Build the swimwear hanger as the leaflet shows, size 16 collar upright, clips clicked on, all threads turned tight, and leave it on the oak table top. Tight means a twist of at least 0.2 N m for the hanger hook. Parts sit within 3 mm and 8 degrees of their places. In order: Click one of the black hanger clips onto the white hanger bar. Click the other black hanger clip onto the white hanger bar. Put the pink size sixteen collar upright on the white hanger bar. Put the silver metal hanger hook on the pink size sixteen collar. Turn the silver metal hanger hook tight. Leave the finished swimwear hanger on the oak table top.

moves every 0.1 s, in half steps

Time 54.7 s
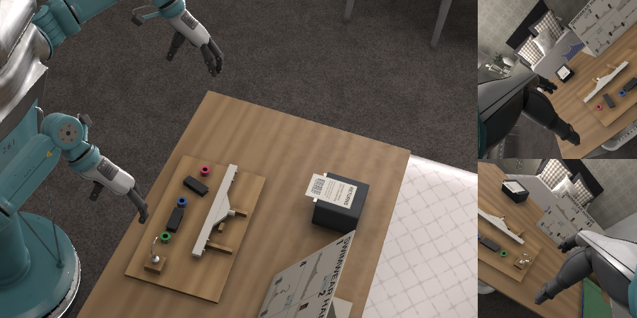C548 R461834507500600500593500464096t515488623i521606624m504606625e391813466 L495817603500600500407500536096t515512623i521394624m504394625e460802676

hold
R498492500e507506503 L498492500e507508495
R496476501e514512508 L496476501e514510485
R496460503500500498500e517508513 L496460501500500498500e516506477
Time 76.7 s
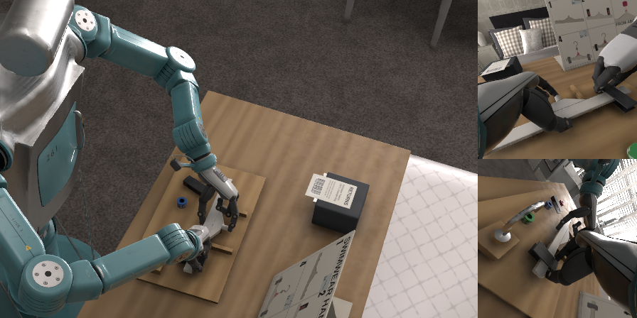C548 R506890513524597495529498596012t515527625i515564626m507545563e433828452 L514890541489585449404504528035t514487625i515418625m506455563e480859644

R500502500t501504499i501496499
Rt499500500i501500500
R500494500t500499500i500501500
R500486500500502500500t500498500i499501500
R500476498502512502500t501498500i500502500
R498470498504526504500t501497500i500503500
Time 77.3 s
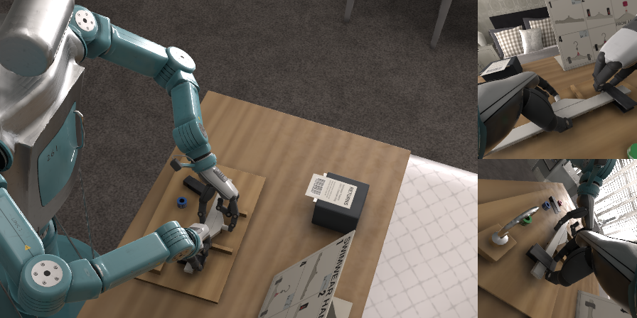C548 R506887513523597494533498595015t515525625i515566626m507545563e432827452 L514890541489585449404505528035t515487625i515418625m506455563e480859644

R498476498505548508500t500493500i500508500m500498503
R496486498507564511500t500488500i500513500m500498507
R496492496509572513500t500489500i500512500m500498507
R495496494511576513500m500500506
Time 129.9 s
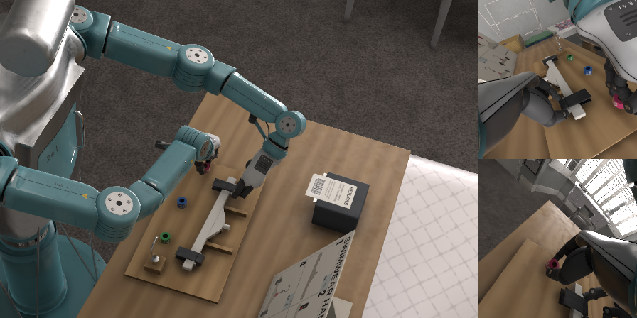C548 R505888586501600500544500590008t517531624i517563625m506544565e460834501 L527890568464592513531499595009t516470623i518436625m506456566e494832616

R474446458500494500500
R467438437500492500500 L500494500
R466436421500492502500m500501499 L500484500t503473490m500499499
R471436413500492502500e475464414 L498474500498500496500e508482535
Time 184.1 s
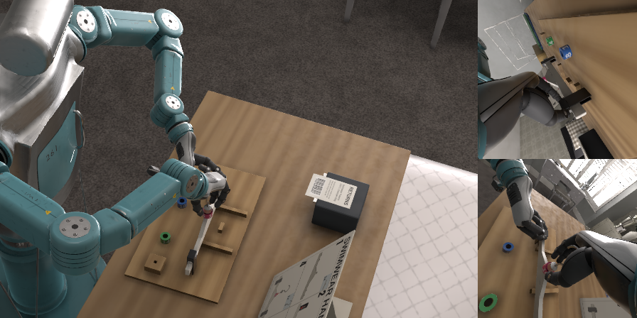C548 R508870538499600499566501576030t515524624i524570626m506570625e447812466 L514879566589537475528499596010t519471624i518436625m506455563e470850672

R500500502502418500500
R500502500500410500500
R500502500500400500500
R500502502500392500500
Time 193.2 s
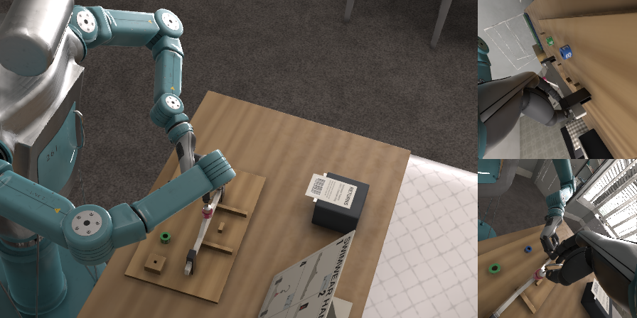C548 R507857538500600500501500600022t515528624i524565625m507566626e452815473 L514879566589537475528499596010t519471624i519436625m506455563e470850672

hold
hold
hold
R502500500500512500500
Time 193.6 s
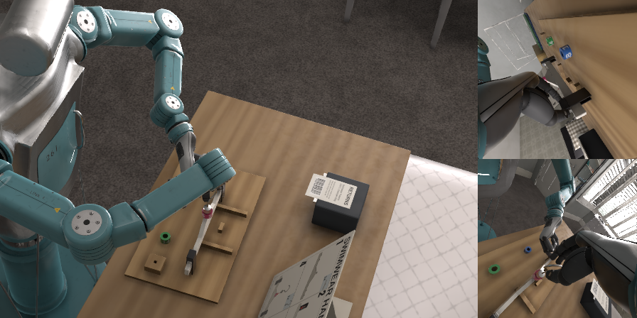C548 R507856539500600500502500600022t515528624i524565625m507566626e452814473 L514879566589537475528499596010t519471624i519436625m506455563e470850672

R502500502500524500500 Lt504472489
R500498502500540500500e483484474
R500498502500552500500
R502500502500556500500
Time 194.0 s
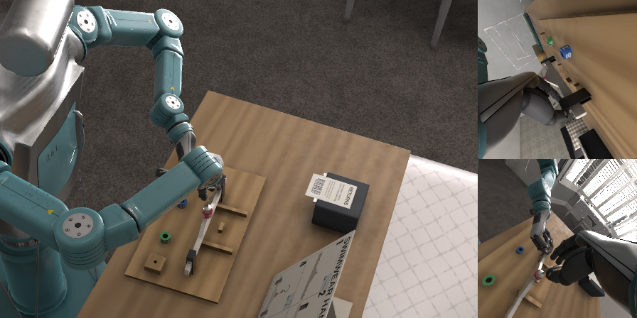C548 R507855539500600500533500594022t515528624i524565625m507566626e449812469 L514879566589537475528499596010t519471624i519436625m506455563e470851672

R502500502502556500500e482468478
R502500502502558500500
R500500502500558500500t501501500m500499500
R502500502500558500500
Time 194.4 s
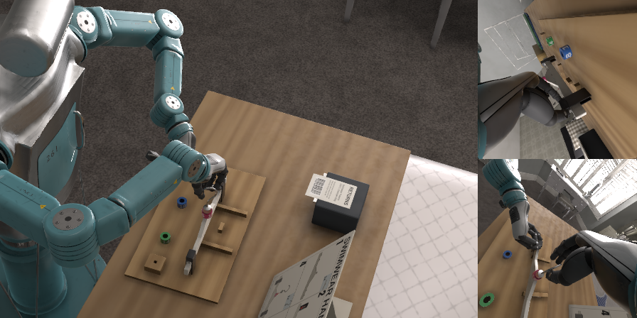C548 R507855539500600500568500573023t514527624i524565625m507566626e446804465 L514879566589537475528499596010t519471624i519436625m506455563e470851672

R502500504500558500500
R502500502502558500500t501502500m499499499
R502500502502558500500t502502500 L500508500
R502500502500558500500e511472527
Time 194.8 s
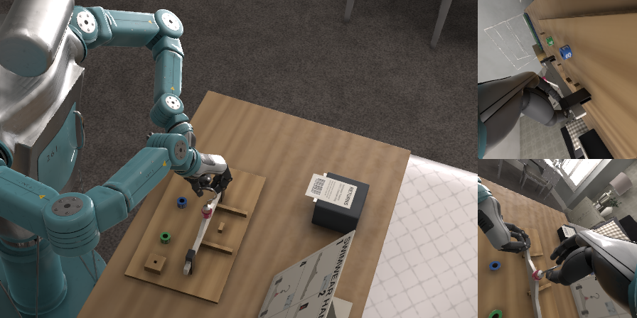C548 R507855539500600500592500540023t514527625i524565625m506566625e446799467 L514879566589537475528499596010t518471624i518436625m506455563e470851672

R504500502500560500500m500499500
R504500502500560500500t502502500
R502502502500558500500t502503499
R502502502500558502500
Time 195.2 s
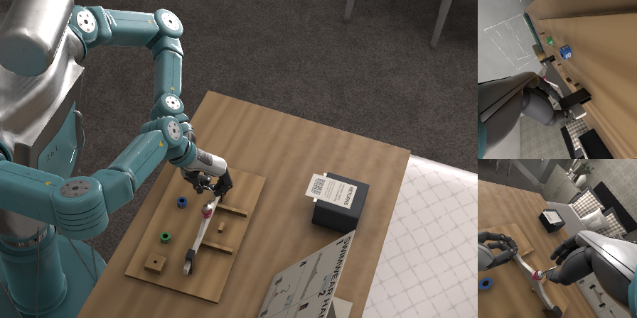C548 R508855539501600500600499499023t514528624i524565625m506565625e449795474 L514879566589537475528499596010t518471624i518436625m506455563e470851672

R502500502500558502500t503503499e521482550
R504500502500558500500
R504500502500558500500
R502502500500560502500m501499499 L500506500
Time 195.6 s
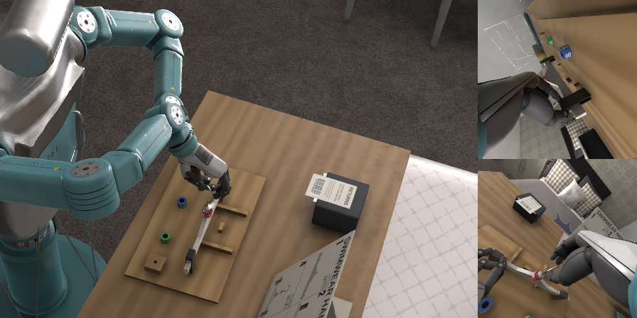C548 R508855539501600500593499463023t514528624i524565625m506566626e453792483 L514879566589537475528499596010t518471624i518436625m506455563e470851672

R502502500500560502500t504503500
R502502502500558502500
R500502502500556502500e515502551
R500502500500550500500t505504500m499497500
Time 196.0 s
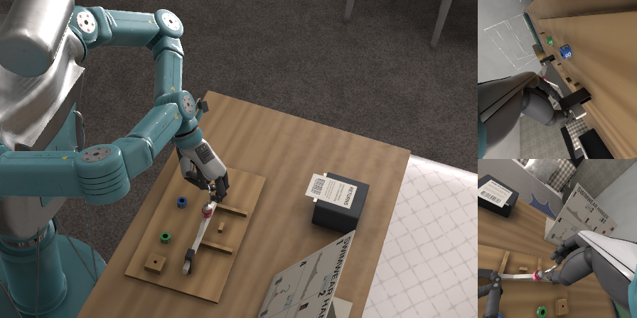C548 R509855539501600500567500426023t513528624i524565625m508567625e457793493 L514879566589537475528499596010t518471624i518437625m506455563e470851672

R502500500500544500500t506504499
R502502500500538502500
R500502502500532502500t507504499
R500502502500522502500t508504500m498495498e507520513
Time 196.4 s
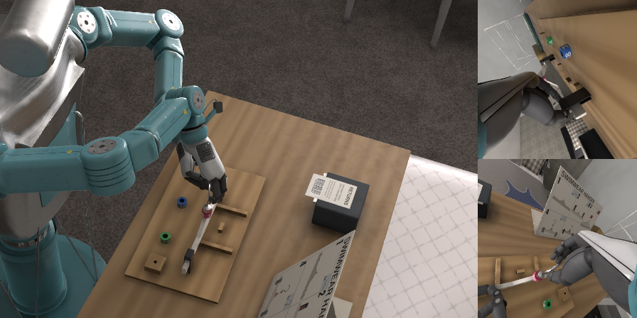C548 R509855539501600500549499413023t513528624i524565625m507568626e459794500 L514879566589537475528499596010t518471624i518436625m506455563e471851672

R500502502500516502500
R500502500502512502500
R500502502502510502500t509505499m499494498e505514506
R500502502500512502500
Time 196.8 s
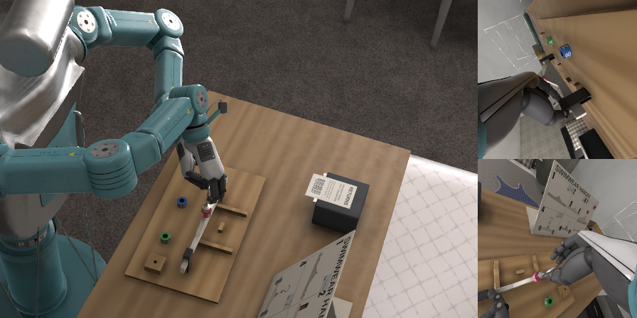C548 R509855539501600500540500409023t513528625i524565625m506567626e460797501 L514879566589537475528499596010t518471624i518437625m506455563e470851672

R500502502500512502500t510505499 L498508500
R500502502500512502500e503514506
R500502500502512502500t510505499m500493498
R500502500502512502500
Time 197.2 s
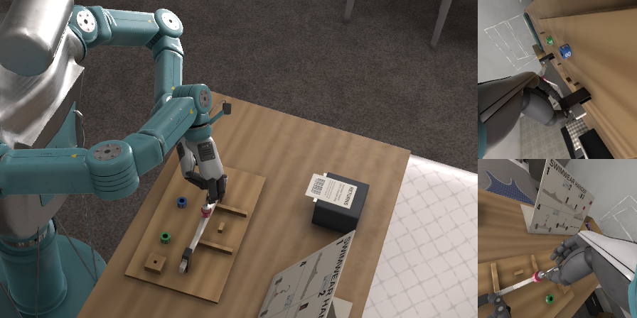C548 R509855538501600500533500406023t514527625i524565625m507566626e460800502 L514879566589537474528499596010t518471624i518437625m506455563e470850672

R500502502500510502500 Lt506471488
R500502502500510502500t510506498m499493497
R502502502500512502500
R502502502502512502500t511506499
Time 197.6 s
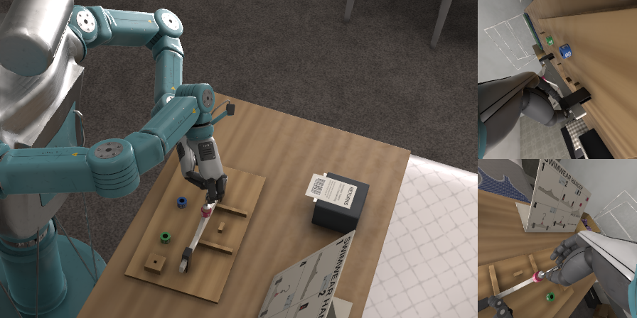C548 R509855538501600499527499404023t514527624i524565625m507566625e461800504 L514879566589537474528499596010t518471624i518437625m506455563e470850672

R500502502502512502500
R500500500500500500500t511507499 L496506500
hold
hold
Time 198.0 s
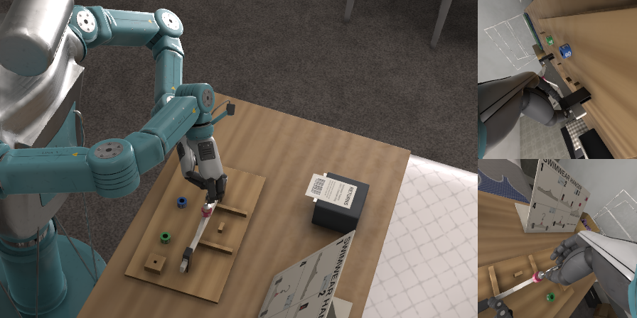C548 R509855538501600499527499404023t515527625i524565625m507566625e461800504 L514879566589537475528499596010t518471624i518437625m506455563e470850672

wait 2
Ri499501500
R502502502502492502500t510501498i499506500m498500498
R502502502502480502500t510500498m498501498
R502502504502462504500t509499499i500504500m498501499
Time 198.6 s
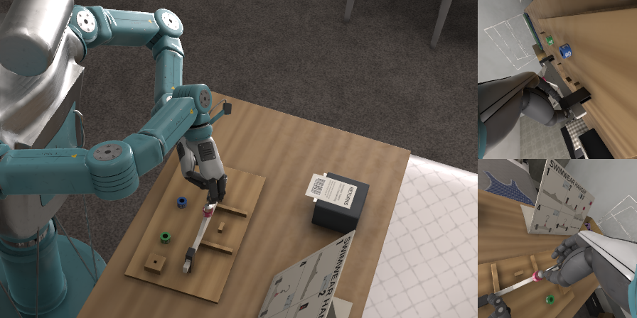C548 R509855538501600500537499407028t519526623i523570625m505568624e460800502 L514879566589537475528499596010t519471624i518437625m506455563e470850672

R501502506502446504500t507499500m499501500
R501506506502428502500t504499500
R500510504500418502500t499499500m501502500e481490434
R498520500500420500500t493497501m502502501e479496432
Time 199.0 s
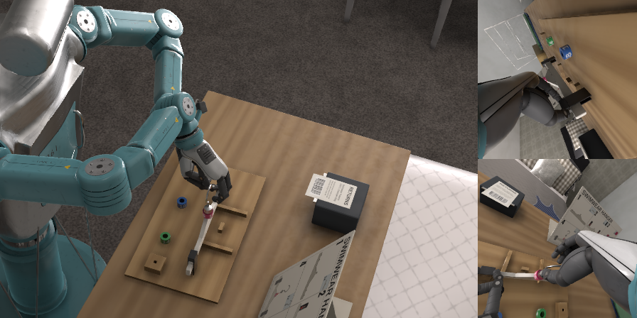C548 R509856540499600500579500439030t523525623i524571625m505570624e458798492 L514879566589537475528499596010t519471624i519436625m506455563e470850672

R496532498500428500500t492497501m502502501
R494542497502446502500m501501501
R496544496502464502500 L500504500
R498542498502480500500t499500500 L500502502
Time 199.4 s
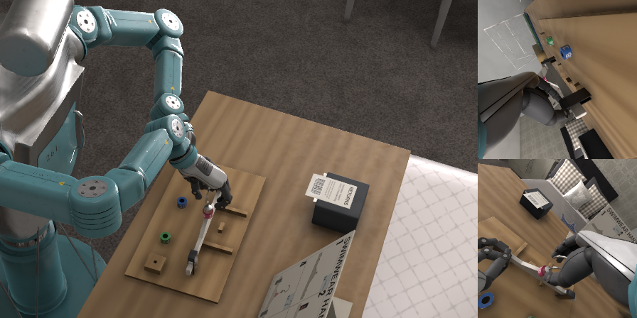C548 R508864539499600500595501469034t516522624i524571625m507571625e455802481 L514879566589537475528499596010t519471624i519436625m506455563e470850672

R500536500t499500500 L500500500
R502526500 L500498500
R500518500 L500498500
L500498500
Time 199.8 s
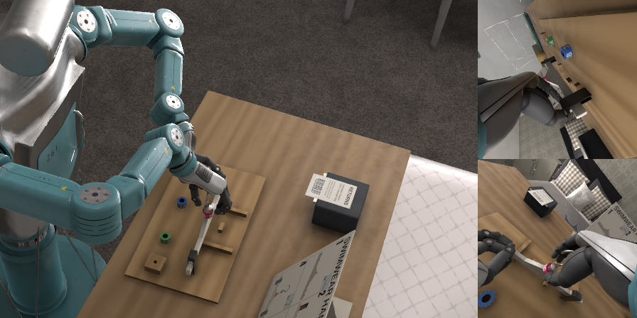C548 R508870539499600501596501472034t515522624i524571625m507571625e455806480 L514879566589538475528498596010t520471624i519436625m506455563e471850672

hold
hold
hold
hold
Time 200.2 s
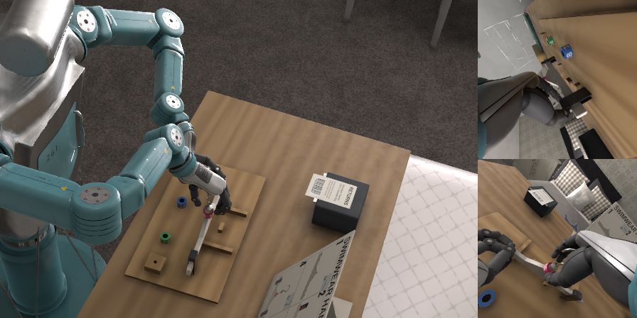C548 R508870539499600501596501472034t515522624i524571625m507571625e455806480 L514879566589538475528498596010t520471624i519436625m506455563e471850672

hold
hold
R500500498t500505500i500495500m500495500 Lt502485496i500515495
R500502496498500500500 Lt501500500i500501500
R499502494t500505500i500495500m500495500 Lt500501500i500499500
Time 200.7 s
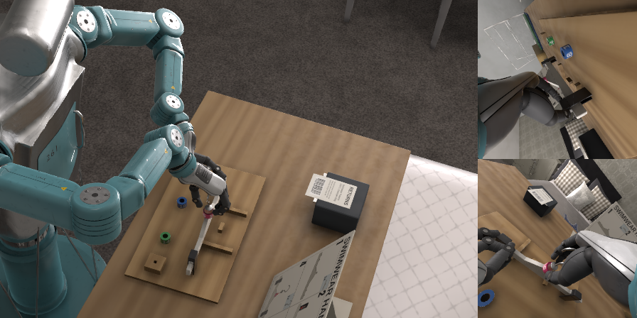C548 R508870539499600500596501472025t515526624i524567625m507567625e455806480 L514879566589538475528498596012t520472624i519435626m506455563e471850672

R500502496498500498500t500504500i500495500m500495500 Lt500501500i500499500
Rt500504500i500495500m500495500 Lt500501500i500498500
R500500498t500504500i500495500m500495500 Lt500502500i500498500
Rt500504500i500495500m500495500 L498496502t498510500i499491500m500501504
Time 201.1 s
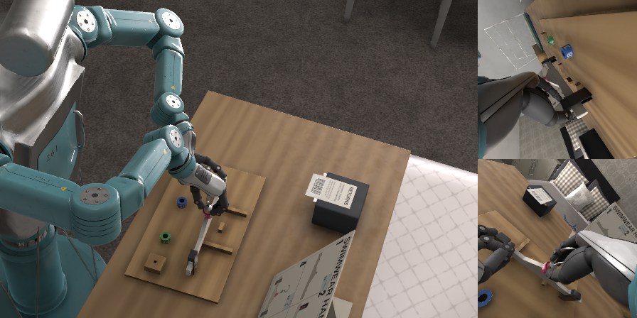C548 R508870538500600499596500472015t515531624i524561625m507561625e455806479 L514879566589538475528499596016t520475624i519432626m506455563e471850672

R500500500t500504500i500495500m500495500 L496490502t497513500i498488500m500502507
Rt499500500i500500499m500494500 L494482503500500502500t496510500i497491500m500502507
Rt500505499i500498499m500498499 L493474509500500504500i498495500m500500506
Rt501513496i499495498m499496497 L495460529506500517500t498501500m500499504
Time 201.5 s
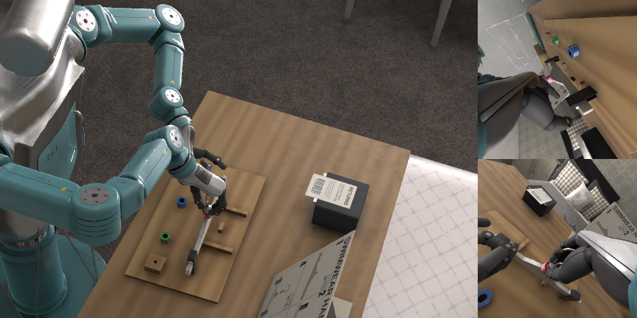C548 R508870538500600499596500472013t515531625i524559625m507558626e455806479 L513874568588540475528499596032t516486624i516421626m506457572e471847673

Rt501516495i499494498m499496497 L497448547509500531500i499499500m500499503
Ri499494498 L500444556512500539500
Rt501513496i499493498m500494497 L502448560514500543500
Rt501513496 L504452556512500539500e487414531
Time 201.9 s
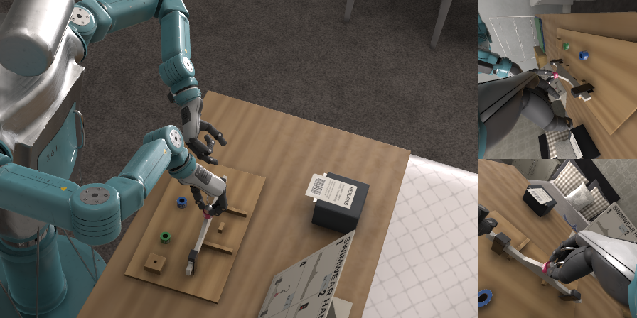C548 R508870538500600499596500472011t515533624i524559625m506558625e455806479 L512864580574564480528498596032t515486624i515421626m506456574e471829681

Ri498492498 L503460546509500531500
Rt501514496 L501472530506500521500
Rm500493497 L501488514503500512500
Rt501515495 L502498504500500504500
